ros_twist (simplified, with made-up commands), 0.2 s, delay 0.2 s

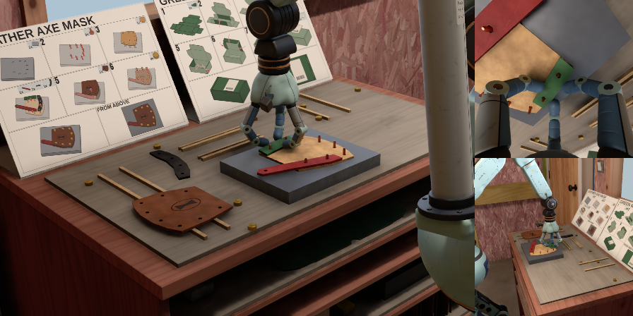R 425 40 39, 0 0 -100, 99 14 0, 31, tips 0 -25 133, 19 12 133, -19 12 133. Base. Camera -636 973 630, 72 -57 -40, -63 -77 -4

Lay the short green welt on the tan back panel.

twist: {linear: {x: 0.000, y: 0.000, z: 0.000}, angular: {x: 0.00, y: 0.00, z: 0.00}}
gripper: {position: 0.047}
thumb: {thumb_x: 0.000, thumb_y: -0.005, thumb_z: 0.000}
index: {index_x: 0.008, index_y: 0.004, index_z: 0.000}
middle: {middle_x: -0.010, middle_y: 0.006, middle_z: 0.000}
cmd_vel: {linear: {x: 0.000, y: 0.000}, angular: {z: 0.00}}
